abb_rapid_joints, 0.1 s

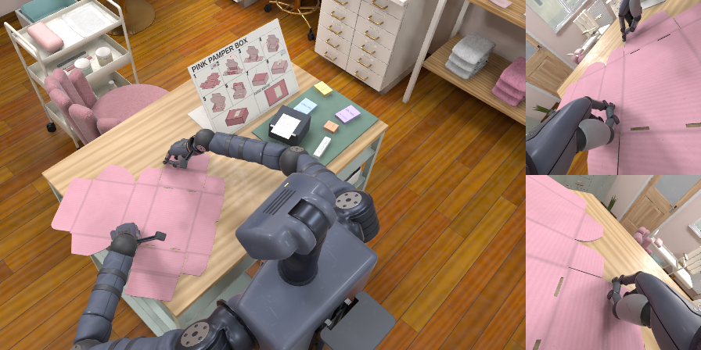R joints 60 22 -66 49 56 -43 10, 726 -184 849, 1 0 -100, 96 28 1, 0, tips 33 78 94, 28 109 123, 6 40 64, -10 38 58, -22 37 54. L joints 51 37 -71 92 39 -51 34, 580 117 851, 2 -1 -100, -90 43 -2, 0, tips 33 -78 95, 28 -108 123, 5 -40 64, -10 -38 59, -22 -38 54. Torso joints 753. Base. Camera -186 365 2233, 40 -43 -81, -70 -71 3
T_ROB_R: MoveAbsJ [60.0,22.5,-66.4,49.3,55.7,-42.9,10.4], vmax, fine, tool0;
T_ROB_R: g_MoveTo 0.0;
T_ROB_R: Set_thumb [33.1,77.8,94.4];
T_ROB_R: Set_index [28.3,109.0,122.9];
T_ROB_R: Set_middle [5.5,40.0,64.0];
T_ROB_R: Set_ring [-9.6,37.8,58.4];
T_ROB_R: Set_little [-22.0,37.4,54.3];
T_ROB_L: MoveAbsJ [50.6,36.9,-71.4,92.2,38.9,-51.3,34.0], vmax, fine, tool0;
T_ROB_L: g_MoveTo 0.0;
T_ROB_L: Set_thumb [32.7,-78.2,94.7];
T_ROB_L: Set_index [28.3,-107.6,123.5];
T_ROB_L: Set_middle [5.2,-40.5,63.9];
T_ROB_L: Set_ring [-9.8,-37.8,58.9];
T_ROB_L: Set_little [-22.1,-37.8,54.4];
Set_torso [752.9];
Set_base [0.0,0.0,0.0];

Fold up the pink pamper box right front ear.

T_ROB_R: MoveAbsJ [58.4,26.1,-66.6,55.3,53.7,-44.3,13.9], vmax, fine, tool0;
T_ROB_R: Set_thumb [33.1,77.7,94.4];
T_ROB_R: Set_index [29.3,110.6,120.9];
T_ROB_R: Set_middle [5.4,39.8,64.2];
T_ROB_R: Set_ring [-9.6,37.6,58.9];
T_ROB_R: Set_little [-21.9,37.4,54.2];
T_ROB_L: MoveAbsJ [50.7,36.5,-71.7,91.6,39.2,-51.7,33.8], vmax, fine, tool0;
T_ROB_L: g_MoveTo 0.1;
T_ROB_L: Set_thumb [32.6,-78.0,94.8];
T_ROB_L: Set_index [29.1,-110.4,120.6];
T_ROB_L: Set_middle [5.2,-40.1,63.7];
T_ROB_L: Set_ring [-9.8,-37.9,58.4];
T_ROB_L: Set_little [-22.0,-37.9,54.3];
